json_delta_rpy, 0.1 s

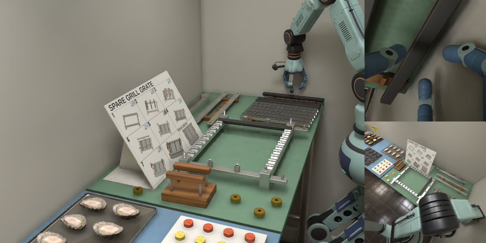R 193 -440 72, -5 -13 -99, -32 -94 14, 46, tips 0 -31 146, 26 16 146, -27 15 146. Base. Camera 424 1450 664, 15 -91 -38, -99 -15 -4

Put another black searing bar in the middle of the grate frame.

{}
